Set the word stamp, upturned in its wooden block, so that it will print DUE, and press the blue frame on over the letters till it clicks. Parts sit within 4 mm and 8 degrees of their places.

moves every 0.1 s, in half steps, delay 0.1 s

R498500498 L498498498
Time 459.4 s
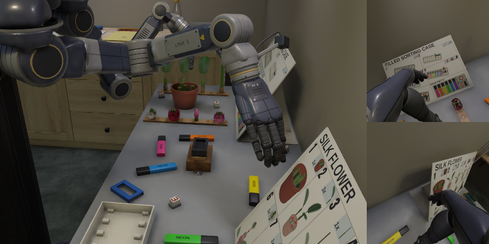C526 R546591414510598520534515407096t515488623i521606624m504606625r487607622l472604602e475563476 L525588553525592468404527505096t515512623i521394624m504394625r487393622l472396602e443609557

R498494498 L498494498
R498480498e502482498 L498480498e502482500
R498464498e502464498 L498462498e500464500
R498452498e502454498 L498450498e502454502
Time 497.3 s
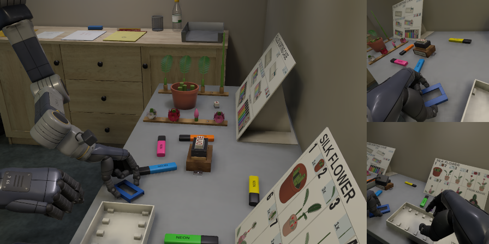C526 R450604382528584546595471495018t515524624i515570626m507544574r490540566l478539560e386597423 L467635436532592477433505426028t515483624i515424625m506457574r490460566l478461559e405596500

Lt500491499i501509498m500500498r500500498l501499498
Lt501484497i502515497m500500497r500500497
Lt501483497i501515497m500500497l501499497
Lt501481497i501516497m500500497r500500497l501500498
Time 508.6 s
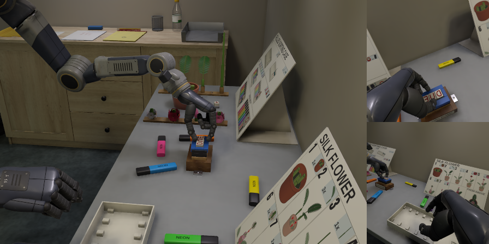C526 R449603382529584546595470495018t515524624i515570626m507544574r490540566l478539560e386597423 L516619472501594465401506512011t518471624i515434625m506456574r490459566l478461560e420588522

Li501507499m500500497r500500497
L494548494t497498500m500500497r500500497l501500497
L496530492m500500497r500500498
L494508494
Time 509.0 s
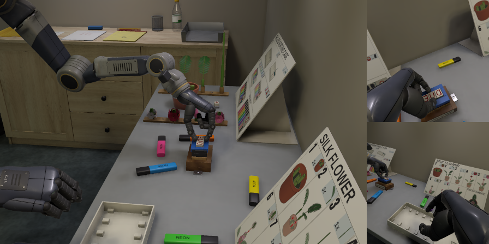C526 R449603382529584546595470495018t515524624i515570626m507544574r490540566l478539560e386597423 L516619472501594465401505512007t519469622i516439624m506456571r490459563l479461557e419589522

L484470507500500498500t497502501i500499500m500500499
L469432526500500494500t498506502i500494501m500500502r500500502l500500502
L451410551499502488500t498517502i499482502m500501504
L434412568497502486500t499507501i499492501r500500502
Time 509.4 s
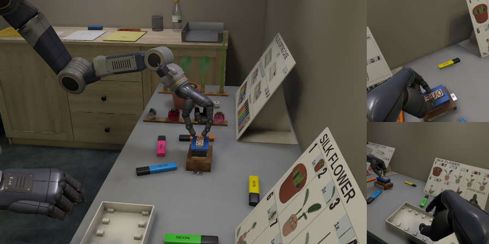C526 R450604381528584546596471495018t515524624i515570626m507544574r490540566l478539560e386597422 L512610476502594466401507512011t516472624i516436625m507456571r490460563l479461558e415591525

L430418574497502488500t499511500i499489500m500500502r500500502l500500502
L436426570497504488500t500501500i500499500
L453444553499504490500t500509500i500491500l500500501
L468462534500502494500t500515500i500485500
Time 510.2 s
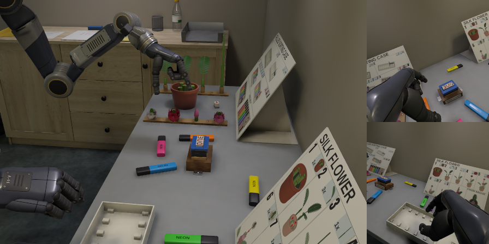C526 R450604382528584546595471495018t515524624i515570626m507544574r490540566l478539560e386597423 L496590494512592464403519514066t514509624i515399625m507457574r490460566l479461560e404596528

Li500496499
hold
Lt502501500
Lt501501500
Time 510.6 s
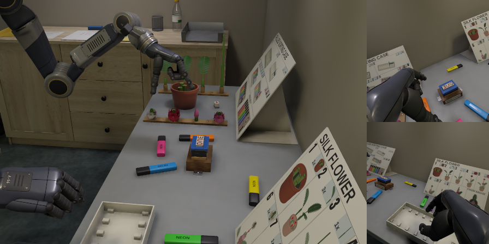C526 R450604382528584546595471495018t515524624i515570626m507544574r490540566l478539560e386597423 L496590494512592464403518514071t515512623i515395624m507457574r490460566l479461560e404595528

hold
Lt499500500
hold
hold
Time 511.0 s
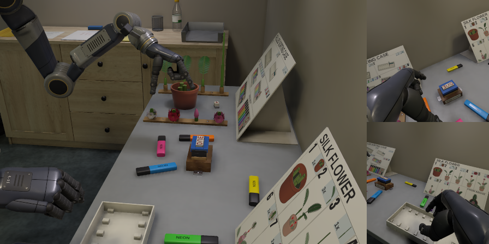C526 R450604382528584546595471495018t515524624i515570626m507544574r490540566l478539560e386597423 L496590494512592464403518514072t515513623i515394624m507457574r490460566l479461560e404595528

hold
hold
hold
hold
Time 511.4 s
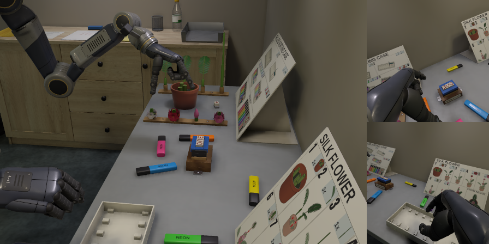C526 R450604382528584546595471495018t515524624i515570626m507544574r490540566l478539560e386597423 L496590494512592464403518514072t515513623i515394624m507457574r490460566l479461560e404595528

hold
hold
hold
hold
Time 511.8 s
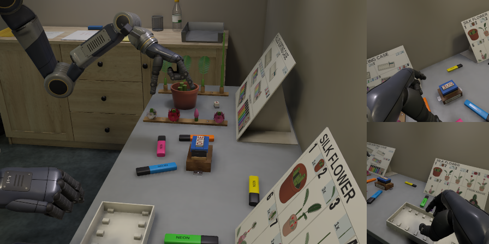C526 R450604382528584546595471495018t515524624i515570626m507544574r490540566l478539560e386597423 L496590494512592464403518514072t515513623i515394624m507457574r490460566l479461560e404595528

done
